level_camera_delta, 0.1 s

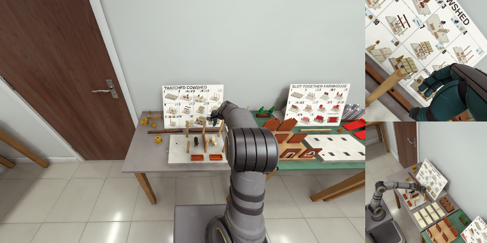R 186 516 555, 0 100 5, -1 -5 100, 28, tips 13 19 105, 20 60 106, 6 60 106. Base. Camera 662, 0 68 74, 100 0 0

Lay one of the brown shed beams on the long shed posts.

R486537554502499500501t500500500i500499500m500499500 B500500500
